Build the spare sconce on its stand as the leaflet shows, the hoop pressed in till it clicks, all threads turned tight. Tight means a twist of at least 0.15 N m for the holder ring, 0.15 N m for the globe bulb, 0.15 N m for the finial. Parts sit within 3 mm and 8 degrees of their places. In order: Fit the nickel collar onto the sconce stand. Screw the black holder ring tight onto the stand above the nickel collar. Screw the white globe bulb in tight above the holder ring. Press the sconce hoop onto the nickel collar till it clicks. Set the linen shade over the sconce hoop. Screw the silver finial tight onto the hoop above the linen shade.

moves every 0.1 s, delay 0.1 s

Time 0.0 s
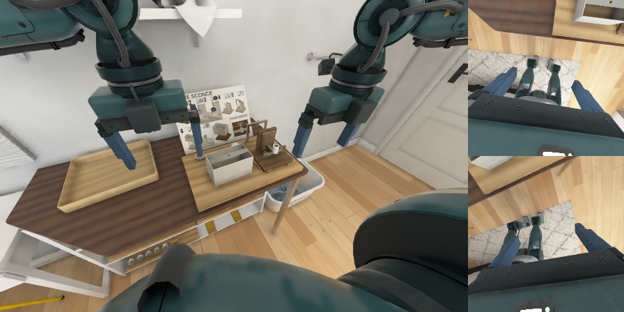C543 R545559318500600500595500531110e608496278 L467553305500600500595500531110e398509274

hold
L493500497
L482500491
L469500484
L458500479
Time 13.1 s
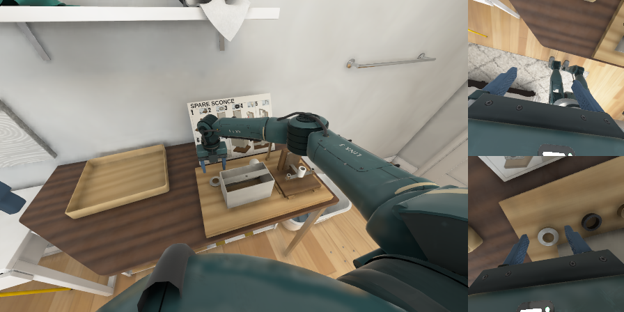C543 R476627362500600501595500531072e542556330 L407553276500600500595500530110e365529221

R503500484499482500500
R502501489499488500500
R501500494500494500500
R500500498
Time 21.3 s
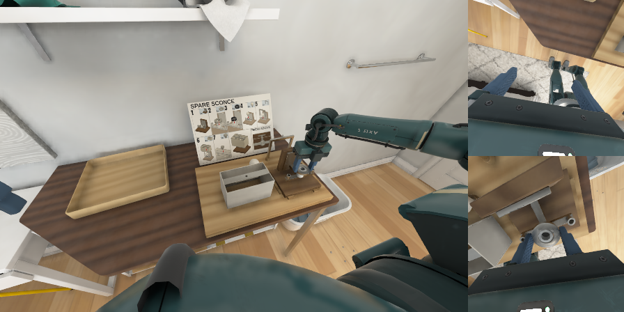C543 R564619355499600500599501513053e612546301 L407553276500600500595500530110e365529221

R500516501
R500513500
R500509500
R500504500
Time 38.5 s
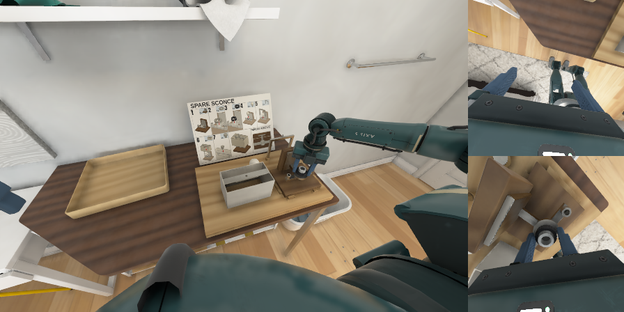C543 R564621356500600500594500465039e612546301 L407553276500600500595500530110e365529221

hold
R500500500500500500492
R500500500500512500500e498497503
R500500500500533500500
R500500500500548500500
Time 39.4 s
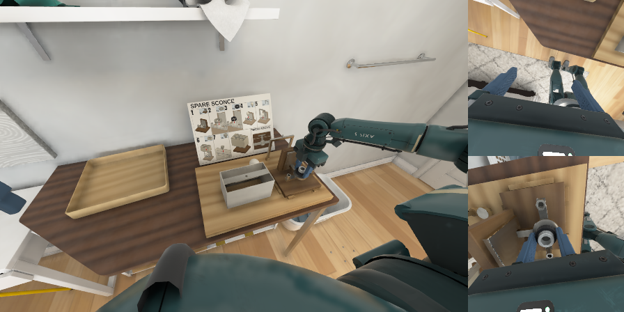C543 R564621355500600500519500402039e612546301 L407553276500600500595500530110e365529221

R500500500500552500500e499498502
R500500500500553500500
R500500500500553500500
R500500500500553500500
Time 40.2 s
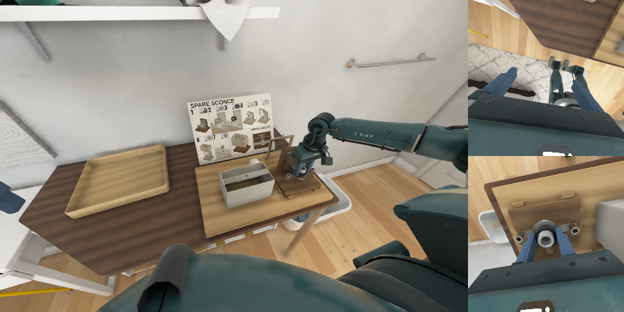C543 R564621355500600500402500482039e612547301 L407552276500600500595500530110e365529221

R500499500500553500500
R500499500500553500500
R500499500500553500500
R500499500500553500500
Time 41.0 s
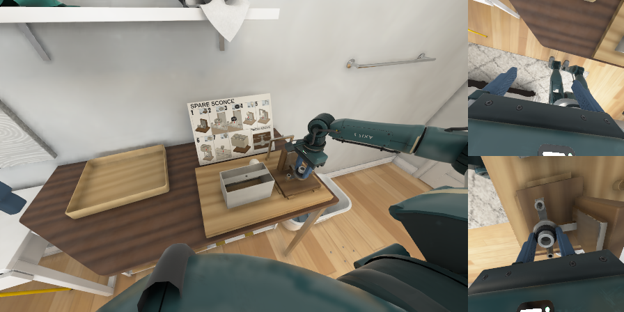C543 R564622355500600500484500599039e612547301 L407553276500600500595500530110e365529220

R500499500501553500500
R500499500500541500500
R500499500500520500500
hold
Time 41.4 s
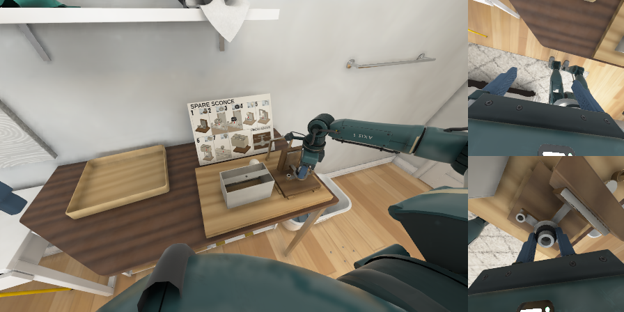C543 R564622355500600500540500592039e612548301 L407553276500600500595500530110e365529220

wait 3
R500498500
hold
hold
R500498500501492500511
R500499500501482500500
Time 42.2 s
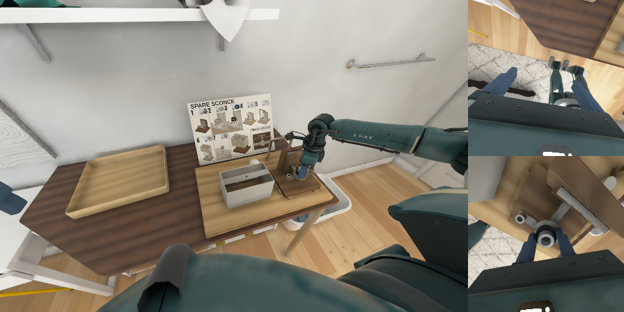C543 R564622355500600500536500593040e612548301 L407553275500600500595500530110e365529220

R500499499500468500500
R500501499499456500500
R500501500500450500500e500497501
R500501500500449500500
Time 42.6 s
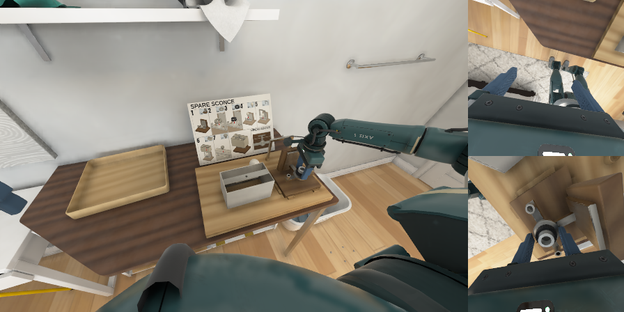C543 R564621355500600500477500597050e612547301 L407553276500600500595500530110e365529221

R500500500500449500500
R500500500500449500500
R500500500500449500500
R500500499500449500500
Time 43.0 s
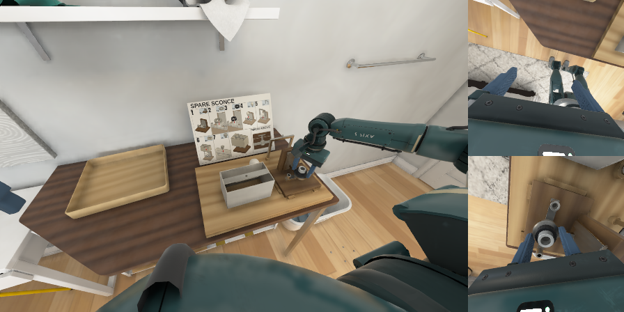C543 R564621355500600500416500554050e612547301 L407553276500600500595500530110e365529221

R500500500500449500500
R501500500500449500500e499497502
R500500500500449500500
R500499500501449500500
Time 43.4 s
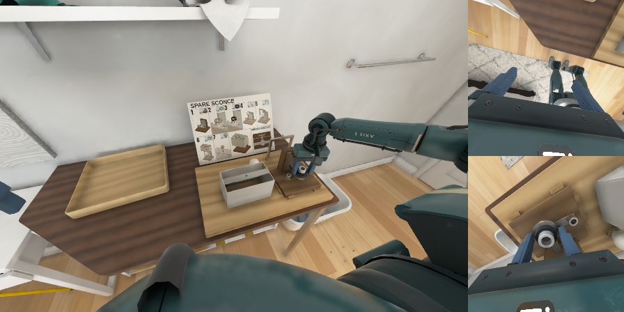C543 R564621355500600500402500480050e612546301 L407553276500600500595500530110e365529221

R500500500500449500500
R500500500500449500500
R500500500500449500500
R500500500500449500500
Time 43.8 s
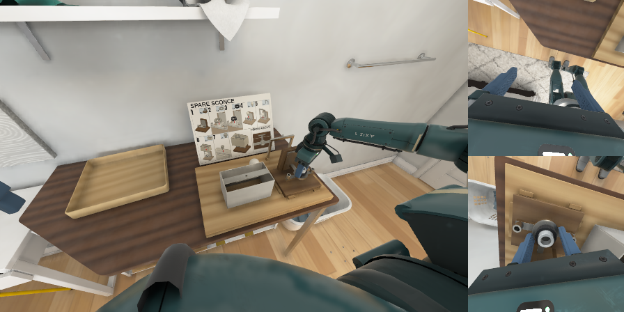C543 R564621355500600500444500417050e612546301 L407553276500600500595500530110e365529221

R500500500500449500500e499496502
R500500500500449500500
R500500500500449500500
R500501500500449500500
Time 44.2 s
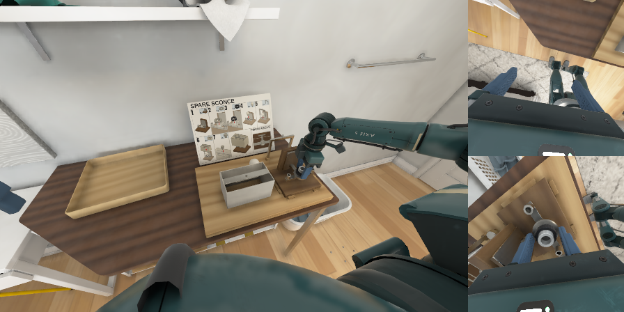C543 R564621355500600500518500402050e612546301 L407553276500600500595500530110e365529221

R500500500500449500500
R500500500500449500500
R500500500500449500500
R500500500500452500500
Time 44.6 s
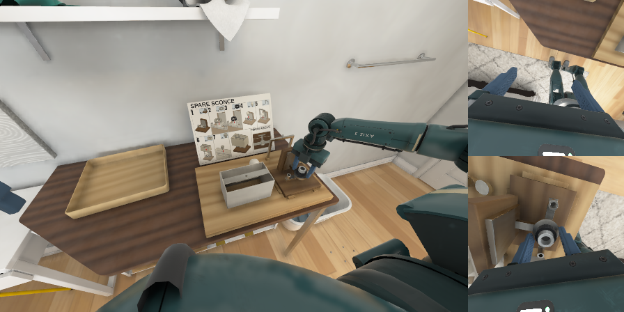C543 R564621355500600500581500441050e612546301 L407553276500600500595500530110e365529221

R501500500500470500500
hold
R500500500500499500500
hold
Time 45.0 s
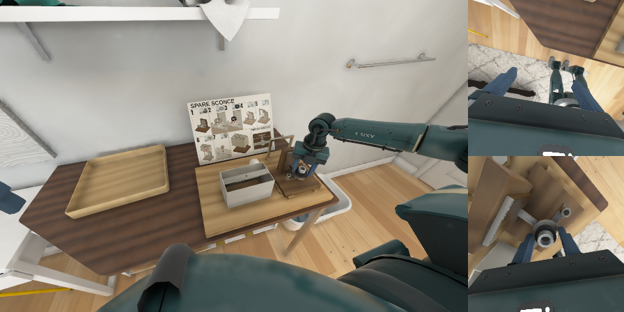C543 R564621355500600500594500465050e612546301 L407553276500600500595500530110e365529221

hold
hold
hold
R499501500
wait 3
R500500500500500500484
hold
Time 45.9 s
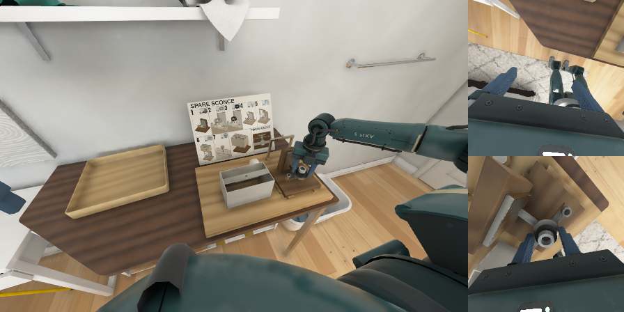C543 R564621355500600500594500465048e612546301 L407553276500600500595500530110e365529221

hold
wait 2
R500500500500500500492
R500500500500512500500
R500500500500533500500
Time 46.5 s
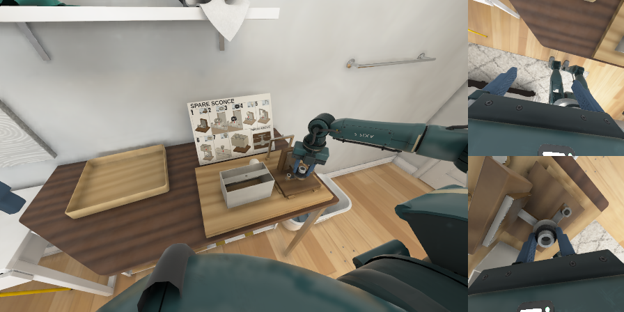C543 R564621355500600500593500463039e612546301 L407553276500600500595500530110e365529221

R500500500500547500500e499497502
R500500500500552500500
R500500500500552500500
R500499500500552500500
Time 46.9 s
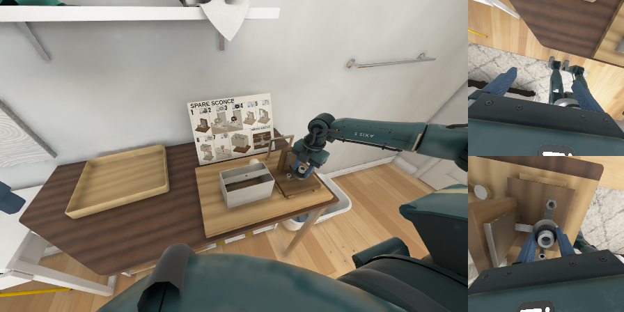C543 R564621355500600500547500412039e612546301 L407553276500600500595500530110e365529221

R500499500500553500500
R500499500500553500500
R500499500500552500500
R500499500500553500500
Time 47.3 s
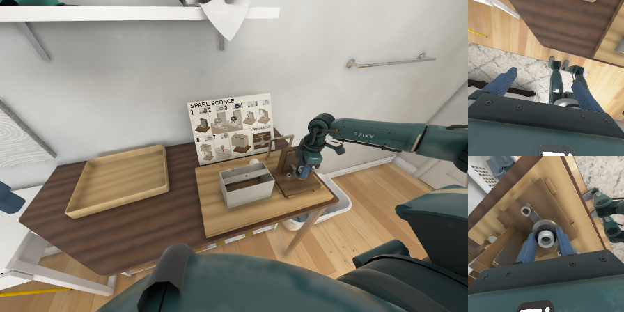C543 R564621355500600500471500404039e612546301 L407553276500600500595500530110e365529221

R500499499500553500500e500499500
R500499499500553500500
R500499499500553500500
R500499499500553500500
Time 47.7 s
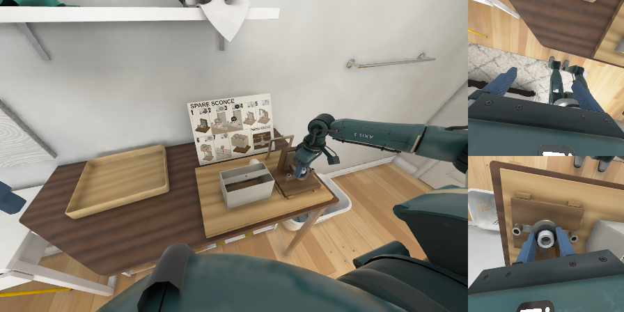C543 R564622355500600500411500454039e612547301 L407553276500600500595500530110e365529220

R500499499500552500500
R500499499500553500500e500496501
R500499499500552500500
R500499499500553500500
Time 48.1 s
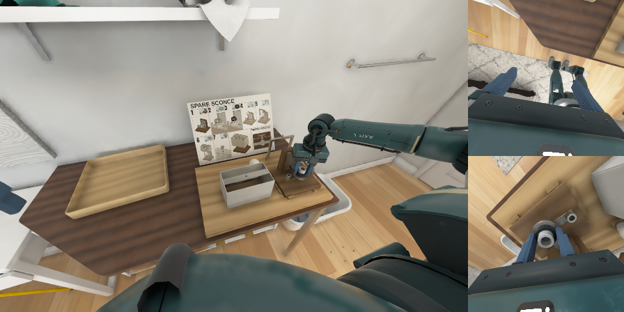C543 R564622355500600500405500531039e612546301 L407553275500600500595500530110e365529221

R500499499500553500500
R500499499500552500500
R499499499500553500500
R499499499500553500500
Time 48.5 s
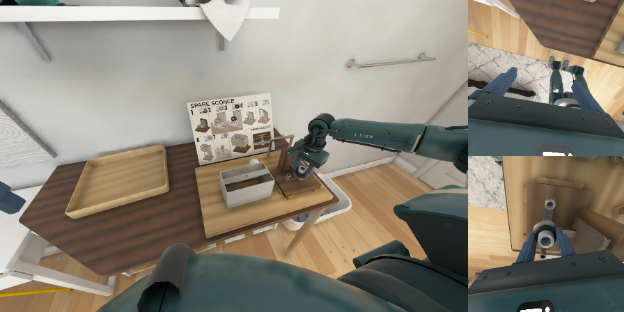C543 R564622355500600500455500590039e612547301 L407553275500600500595500530110e365529221

R499498499500552500500
R499498500500552500500
R500498500500541500500
R500498500501520500500
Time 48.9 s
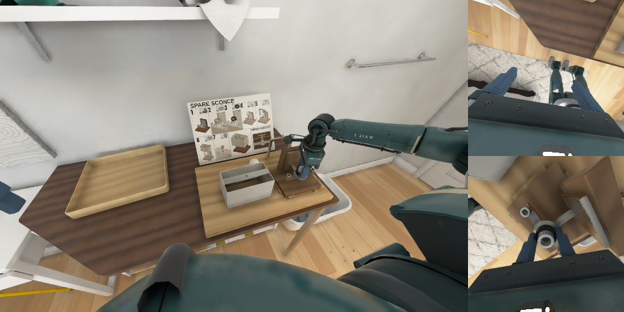C543 R564622355500600500530500595039e612547301 L407553276500600500595500530110e365529221

hold
hold
R500498500500500500500
hold
R500498500500496500511
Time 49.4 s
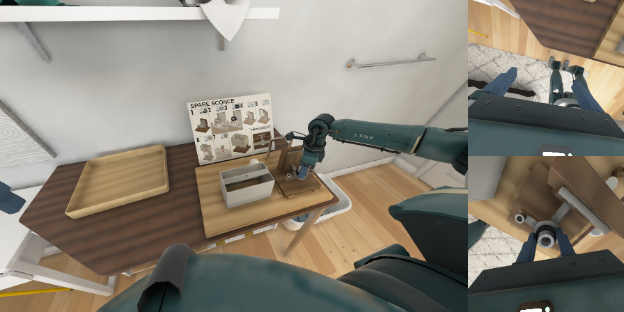C543 R564622355500600500540500592039e612547301 L407553276500600500595500530110e365529221

R500498500500488500500
R500499500500476500500e499496502
R500501500500461500500
R500500500500453500500
